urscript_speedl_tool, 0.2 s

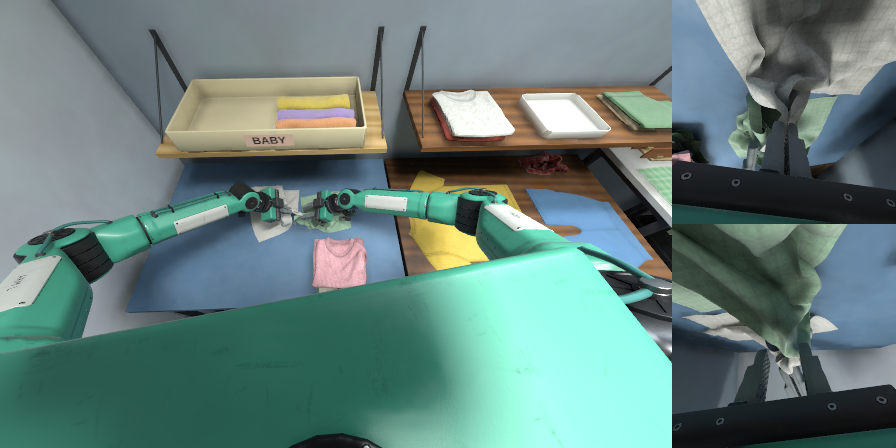R -119 732 474, -82 56 11, -4 13 -99, 32. L -184 721 475, 45 83 32, -11 -31 95, 2. Base. Camera 806, 0 87 50, 100 0 0

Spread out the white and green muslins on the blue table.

speedl(in_tool([-0.008, -0.002, -0.007, 0.00, 0.00, 0.00]), a=5) # right
rq_move(180) # right
speedl(in_tool([0.000, 0.003, 0.000, 0.00, 0.00, 0.00]), a=5) # left
rq_move(253) # left
set_base([0.000, 0.000, 0.00])
